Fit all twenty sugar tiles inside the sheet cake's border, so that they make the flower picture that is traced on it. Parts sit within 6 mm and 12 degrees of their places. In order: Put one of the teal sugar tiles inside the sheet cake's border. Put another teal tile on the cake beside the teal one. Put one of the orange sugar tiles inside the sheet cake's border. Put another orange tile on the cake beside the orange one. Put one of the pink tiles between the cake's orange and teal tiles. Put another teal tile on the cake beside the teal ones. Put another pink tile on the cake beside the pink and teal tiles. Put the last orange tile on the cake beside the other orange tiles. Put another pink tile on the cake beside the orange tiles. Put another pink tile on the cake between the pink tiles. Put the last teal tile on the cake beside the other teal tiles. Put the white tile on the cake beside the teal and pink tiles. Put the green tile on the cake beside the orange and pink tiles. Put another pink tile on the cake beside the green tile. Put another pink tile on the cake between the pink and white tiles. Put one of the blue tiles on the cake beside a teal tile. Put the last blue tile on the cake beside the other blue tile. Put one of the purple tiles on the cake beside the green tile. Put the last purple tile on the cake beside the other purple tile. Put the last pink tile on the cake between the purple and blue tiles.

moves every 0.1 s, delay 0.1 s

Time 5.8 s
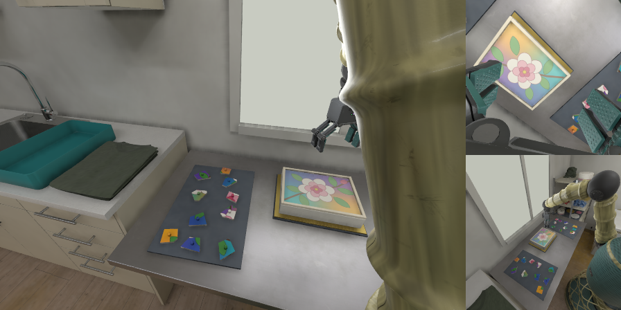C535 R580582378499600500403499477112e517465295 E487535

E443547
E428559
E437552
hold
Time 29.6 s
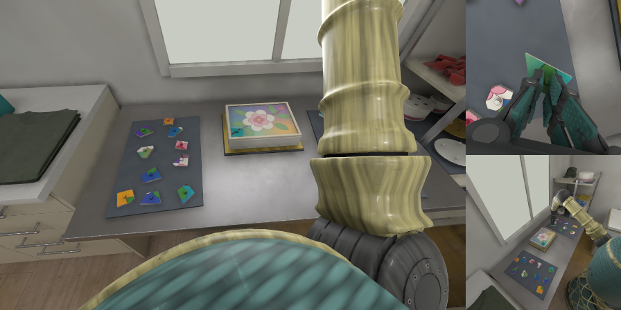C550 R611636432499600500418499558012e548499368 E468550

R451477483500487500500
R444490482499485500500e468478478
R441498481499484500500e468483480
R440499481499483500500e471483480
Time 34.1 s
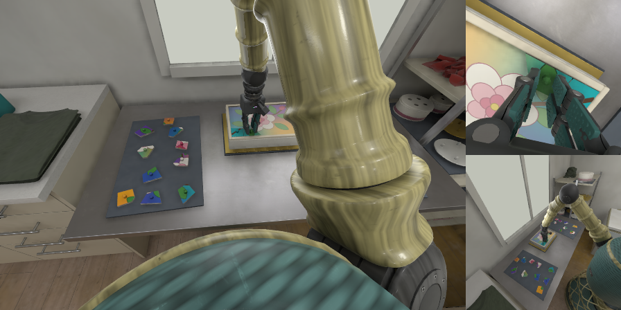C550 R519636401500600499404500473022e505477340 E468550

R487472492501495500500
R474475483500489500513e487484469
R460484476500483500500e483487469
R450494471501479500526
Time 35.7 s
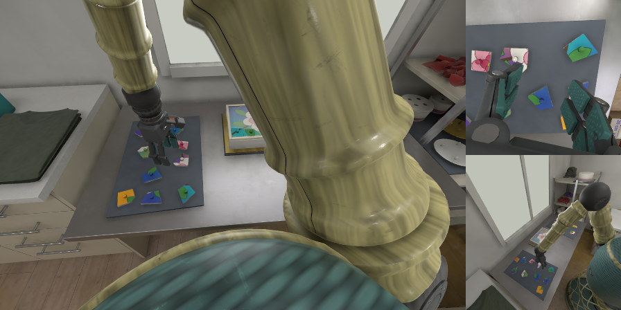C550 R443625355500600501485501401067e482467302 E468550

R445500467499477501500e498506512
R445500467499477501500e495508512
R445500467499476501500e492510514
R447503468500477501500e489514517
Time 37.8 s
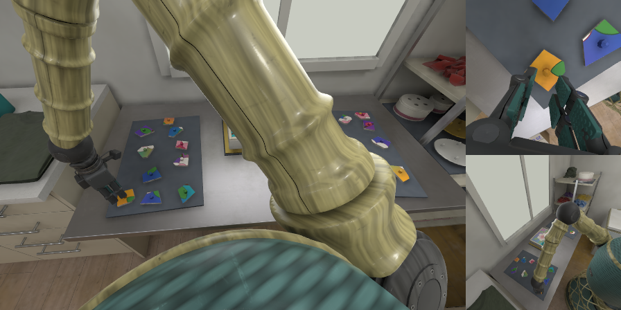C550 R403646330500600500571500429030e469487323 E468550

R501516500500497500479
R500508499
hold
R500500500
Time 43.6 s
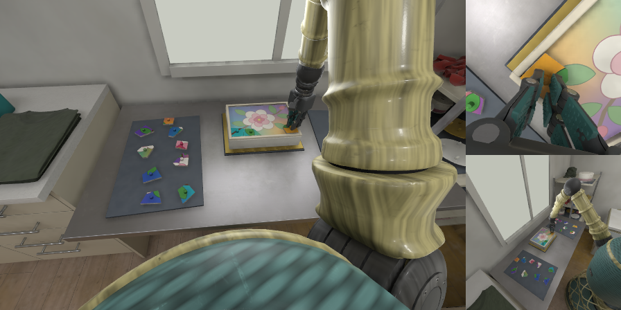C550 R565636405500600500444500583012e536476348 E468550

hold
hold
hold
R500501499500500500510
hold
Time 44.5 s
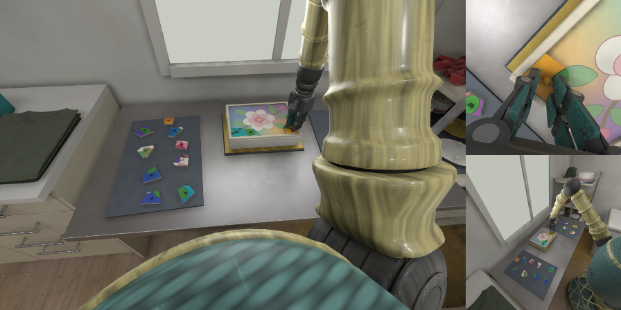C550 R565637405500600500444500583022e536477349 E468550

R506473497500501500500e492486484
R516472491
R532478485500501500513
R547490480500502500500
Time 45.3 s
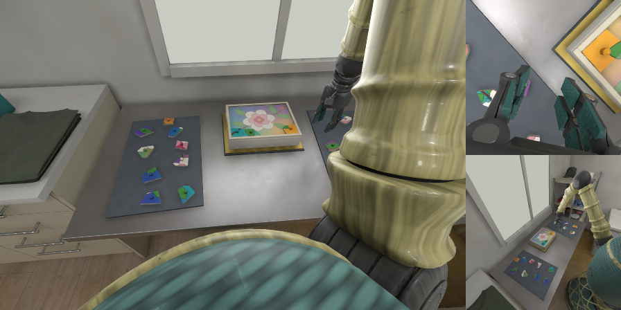C550 R592625393500600500448500585051e550468338 E468550

R558500474500503499508
R557500474500503499500
R556500475499503499500
R556499475499502499500
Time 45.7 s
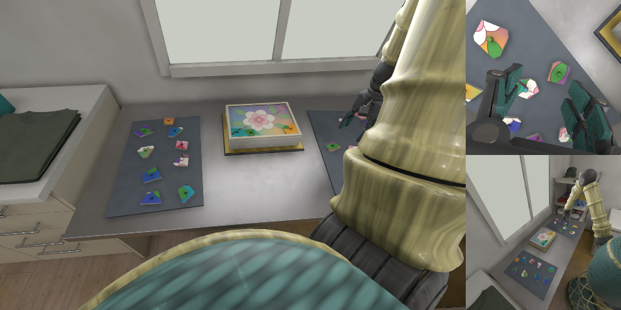C550 R616625382500600501452499588068e567468334 E468550

R555499475500502499500
R556499474500503499500e525507498
R556499475500503499500e513511510
R555499477499503499500e509514516
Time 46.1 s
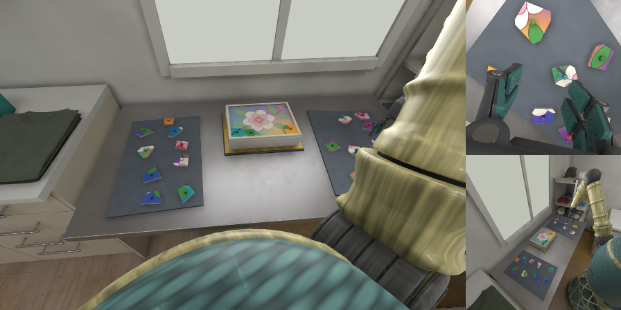C550 R637625373499600500455499589068e581469331 E468550

R550501478e511516516
R544504481500502499500e512516514
R533508485e515514509
R522512490500501499500e515513508
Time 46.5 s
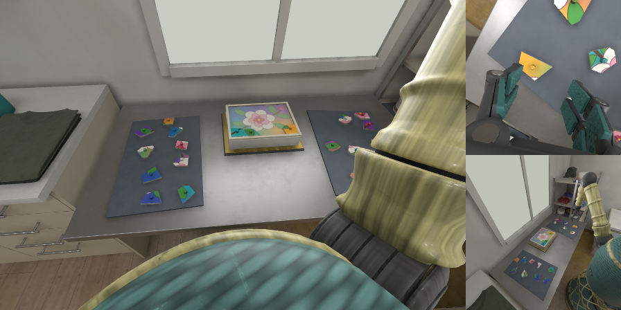C550 R661626363500600500458500591068e587476337 E468550

R514515493e510515513
R508517496e506515514
R505517497
R502514498
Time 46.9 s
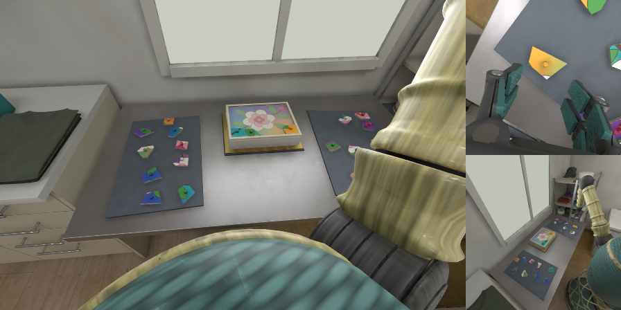C550 R667633360500600500459500591068e593482341 E468550

R500511499
R499508500
R499505500
R499502499
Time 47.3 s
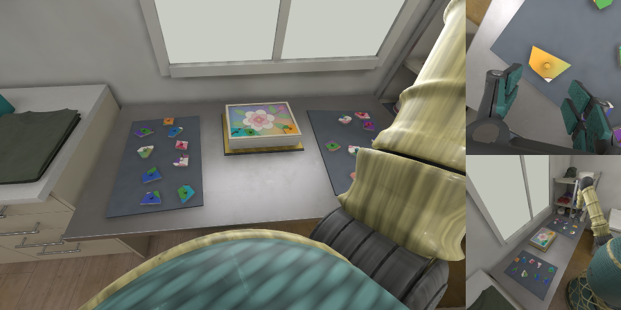C550 R667638360500600500458500591068e596484342 E468550

R499500500
R499499499
hold
hold
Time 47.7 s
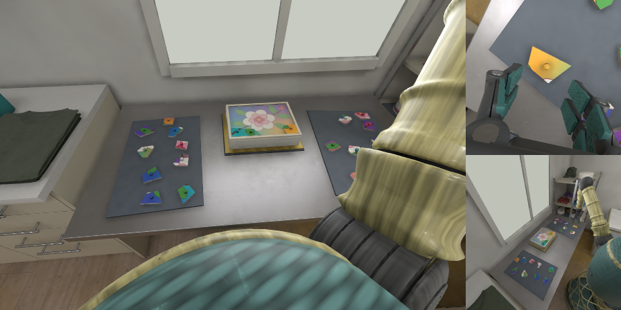C550 R667639360500600500458500591068e596485342 E468550

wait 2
R500499499
hold
R500499500
hold
R499500500500500500463
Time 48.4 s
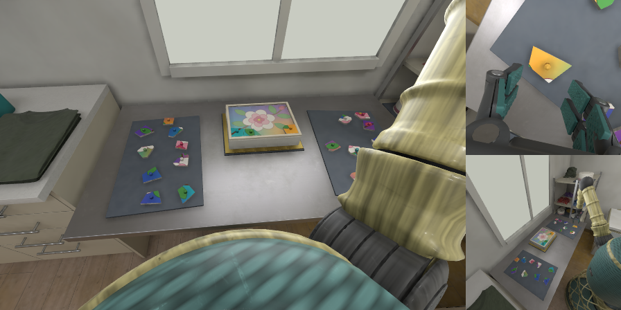C550 R667638360500600500459500591068e596485342 E468550

R498507499
R496515499
R496520500
R497521500
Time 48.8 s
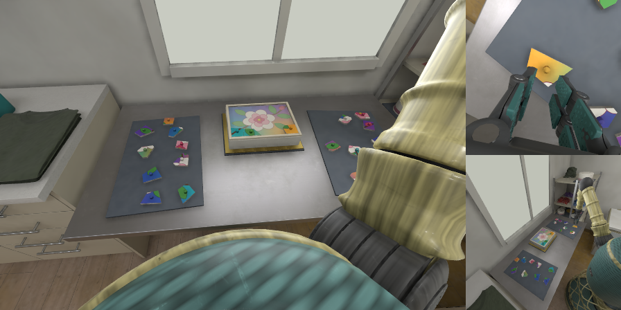C550 R666643360500600500458500591030e598486343 E468550

R498518499
R499515499
R499510499
R499507499
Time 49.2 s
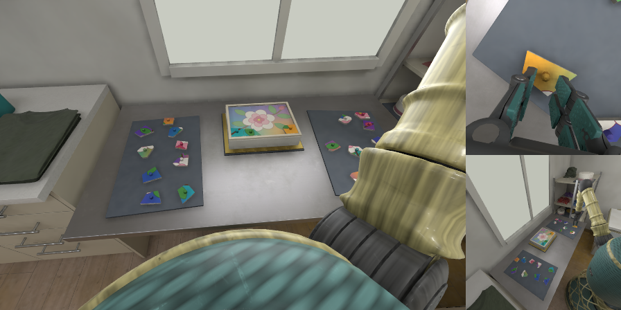C550 R666651360500600500459500591031e603491344 E468550

R499502500
hold
R498498499500500500479
R498499499
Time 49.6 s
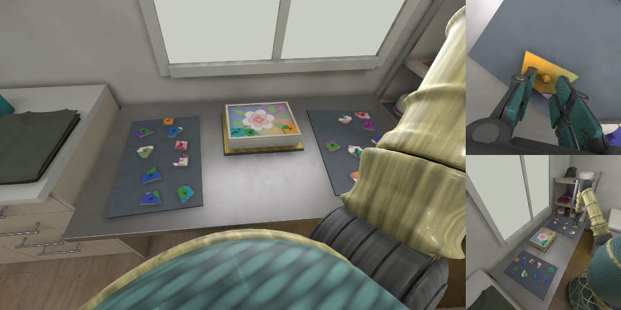C550 R665652359500600500459500591030e603492343 E468550

R499499499
hold
hold
R499499500500500500497
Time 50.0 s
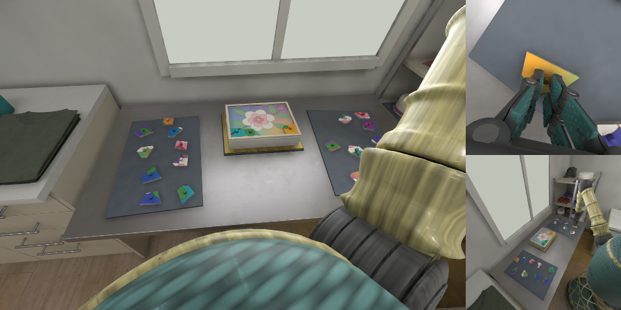C550 R665652359500600500459500591012e603491343 E468550

hold
hold
hold
R500488500
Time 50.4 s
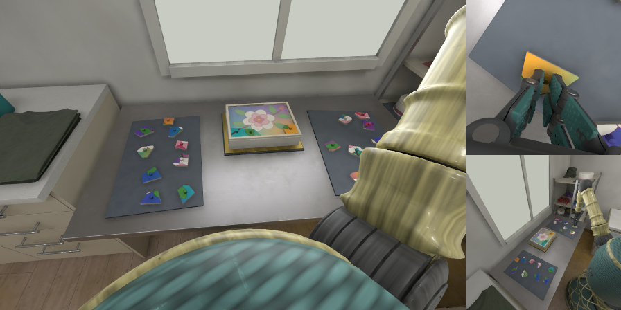C550 R665652360500600500459500591011e604492344 E468550

R500474500
R496457501
R490446502500498500500
R474448507500492500500
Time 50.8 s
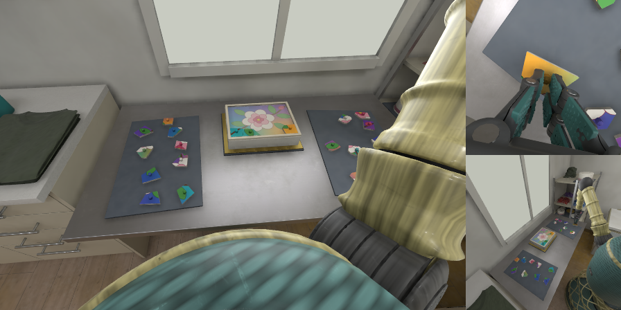C550 R664640360500600500458500591011e596486341 E468550

R458458512500487499500
R445474516500483499500
R439489519500481500500e469490500
R439498521500481501500e475495504
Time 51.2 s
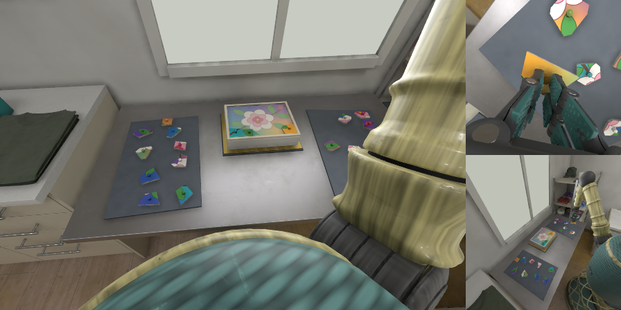C550 R645625365501600500441500581011e575472335 E468550

R441501523500481501500e478496503
R444504524499481501500e479496501
R445506524499480501500e477495499
R444503523500480501500e476495498
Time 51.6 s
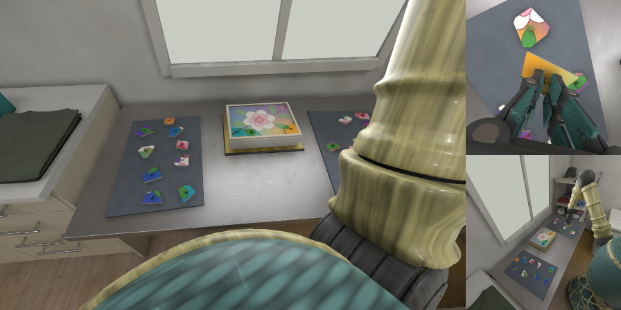C550 R622625376501600500420501561011e565469337 E468550

R440498522500481501500
R438498520500481501500
R437499521501480501500
R440500522501481501500
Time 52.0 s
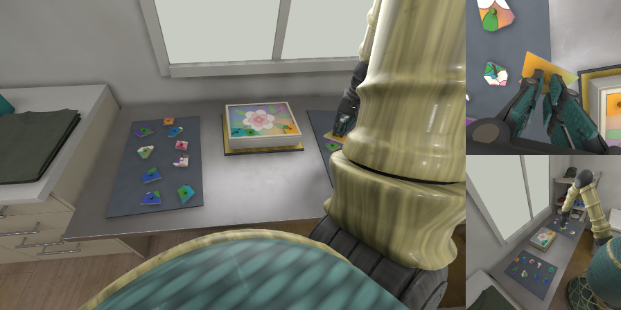C550 R597625385501600500406501535011e553467337 E468550

R442501523500481501500
R441500522500481501500
R440499522500480501500
R441499521500481501500e474503502
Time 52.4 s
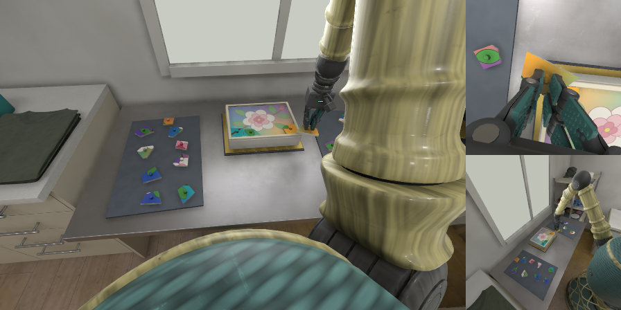C550 R572625395501600500400501507011e541467336 E468550

R443501521500481501500e474504502
R449505519500483501500
R460510515500487501500
R478516509501493501500
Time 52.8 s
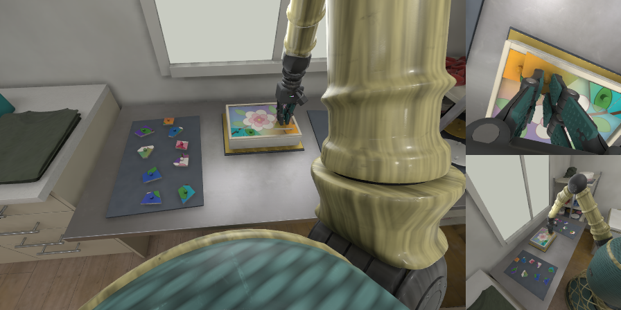C550 R549626403501600500402501481011e529469338 E468550

R491521504501497501500
R498514501
R500505500
hold
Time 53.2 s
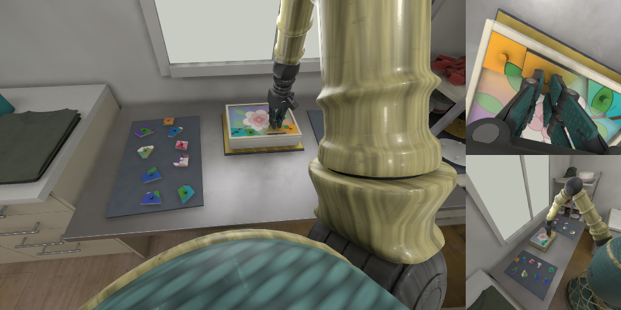C550 R545633405500600500403500476011e528473343 E468550

R501499499
hold
hold
hold
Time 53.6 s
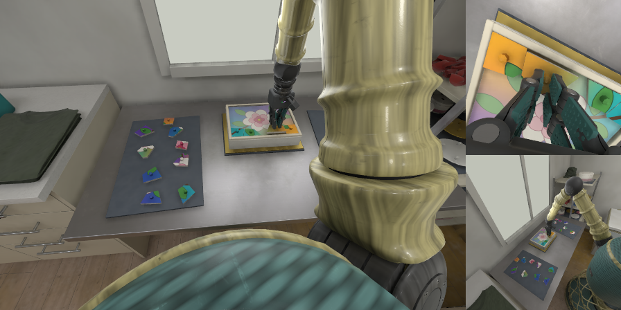C550 R545633405500600501403500476011e529473343 E468550

hold
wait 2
R500501499
R500502499
R500505499
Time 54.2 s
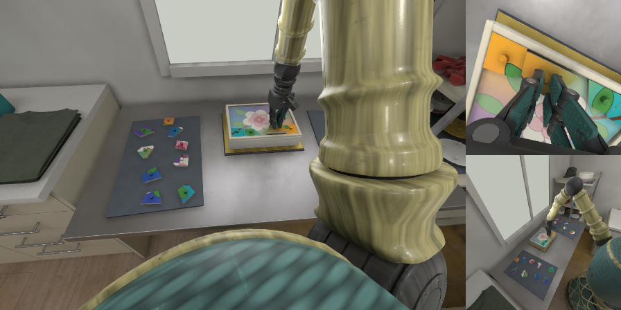C550 R545633405500600501403500476011e529473344 E468550

R500507499
R500505499
R500503498
R500502498
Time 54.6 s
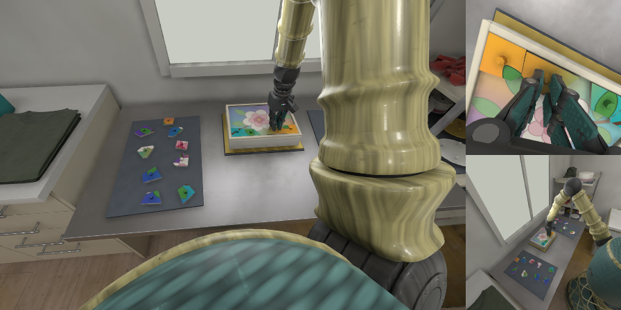C550 R545636404500600501403500476011e529475345 E468550

R500503499
hold
hold
R500502499500500500510
hold
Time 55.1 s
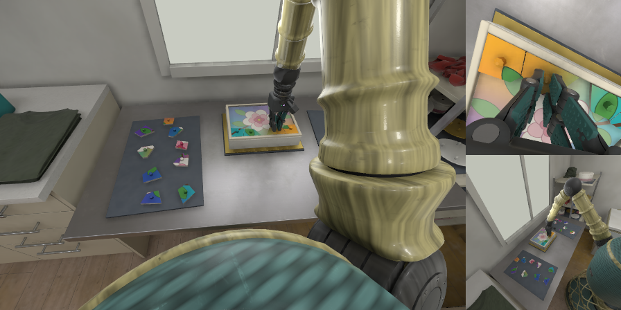C550 R545636404500600501403500476011e530475346 E468550

hold
hold
R499493500
R499481500
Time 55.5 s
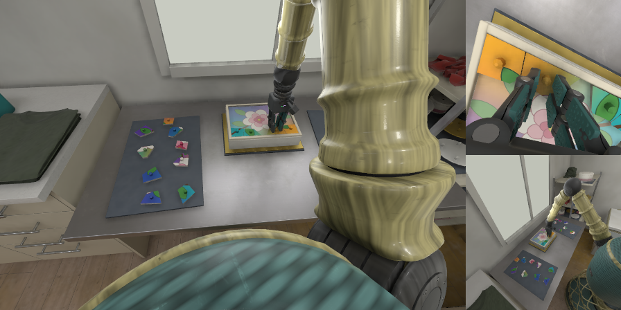C550 R545637404500600500403500476022e530475346 E468550

R492473499
R478471497
R461479496499500500513
R447490496e459498484
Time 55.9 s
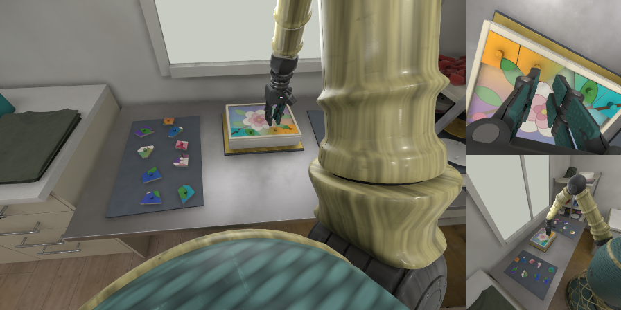C550 R539626403500600501403500476022e526470339 E468550

R439499495499500500526
R436501494
R436500494500500501513
R437500494
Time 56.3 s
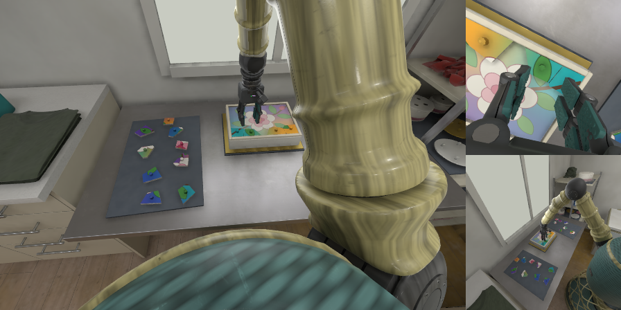C550 R514625401501600500403500477051e508470332 E468550

R437500494500499501508
R436500494e460509482
R436499494e460511481
R436499494
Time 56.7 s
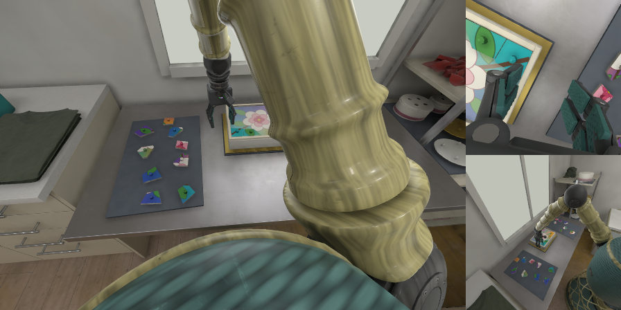C550 R486625399500600500403500476067e490474325 E468550

R438500495e476508489
R438501495e487506496
R438500495e493505501
R436499494e494506503
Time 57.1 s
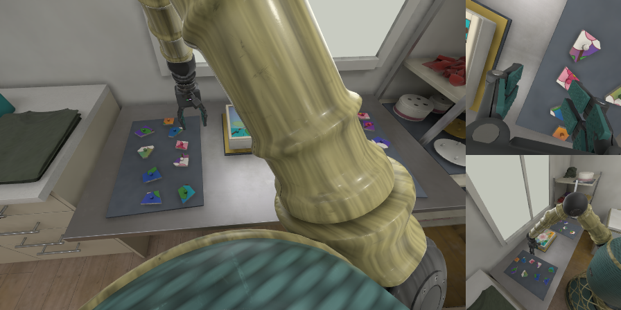C550 R460625396501600500403500476067e478478319 E468550

R436499494e495508506
R437500494e495510509
R438500495e495511512
R438501495e493514514
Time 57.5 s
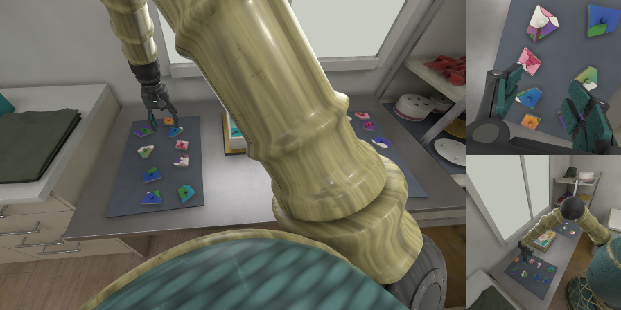C550 R433625394501600500403501476067e474482321 E468550

R443509495e489519515
R451522496e486526518
R467530498e489526520
R484531499e493521516
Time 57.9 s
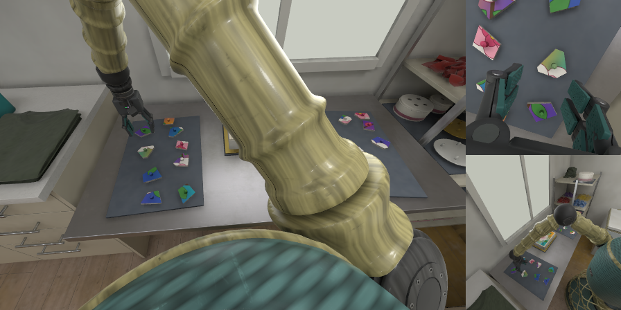C550 R410631392501600499403501476067e469490327 E468550

R496522500
hold
R500501500
hold
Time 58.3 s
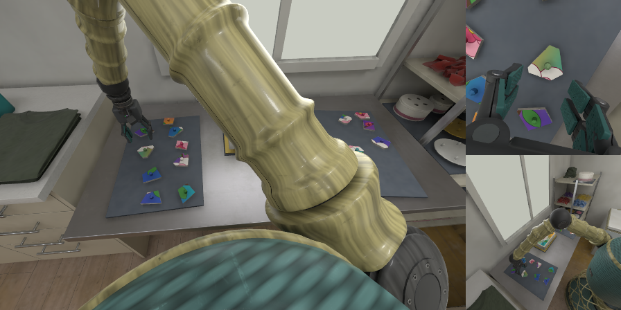C550 R407638392500600500403500476067e466497331 E468550

R501500500
R501504499500500500463
R501511497
R501519495
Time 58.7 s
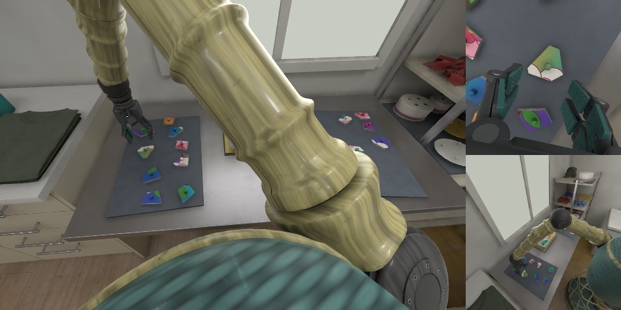C550 R407640392500600500403500476063e466497331 E468550

R500526496
R500526497
R500521498
R500512499
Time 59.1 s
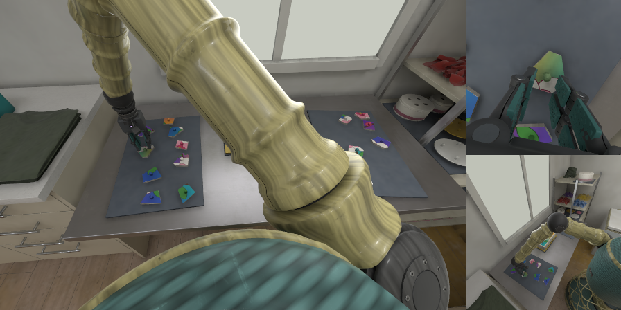C550 R408649390500600499403500476030e463502333 E468550

hold
hold
R500500500500500500479
R500500500
